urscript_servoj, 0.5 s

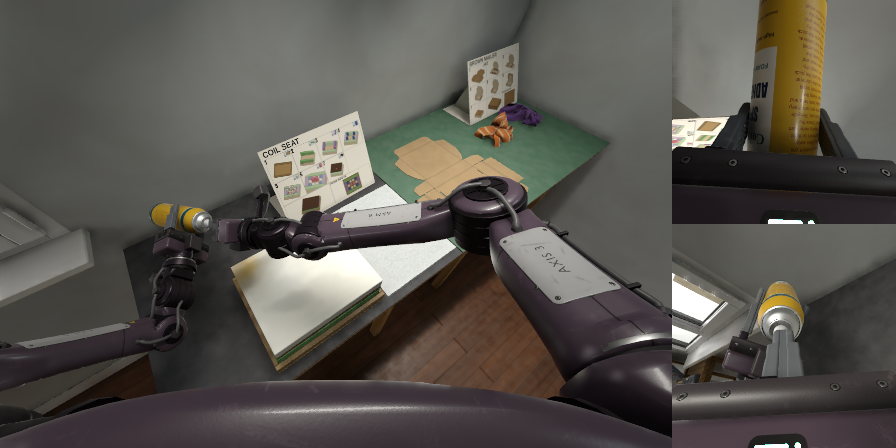R joints 73 2 -111 80 7 -18 -53, 498 294 310, 41 85 -34, 53 -53 -66, 0. L joints 29 62 -91 90 73 -20 -3, 548 390 276, 98 16 7, -14 42 90, 65. Torso joints 936. Base. Head 0 54. Camera 129 8 817, 59 0 -81, 0 -100 0
servoj([1.2801, 0.0307, -1.9369, 1.3986, 0.1197, -0.3090, -0.9177]) # right
rq_move(255) # right
servoj([0.5006, 1.0814, -1.5822, 1.5783, 1.2823, -0.3415, -0.0449]) # left
rq_move(105) # left
set_torso([0.936])
set_base([0.000, 0.000, 0.0000])
set_head([-0.0012, 0.9363])

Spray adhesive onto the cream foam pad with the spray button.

servoj([1.3372, 0.1992, -1.9677, 1.4093, 0.1417, -0.1433, -0.9035]) # right
rq_move(254) # right
servoj([0.5652, 0.8571, -1.5304, 1.5158, 1.2287, -0.4040, -0.1872]) # left
rq_move(128) # left
set_torso([0.935])
set_base([0.000, 0.000, 0.0002])
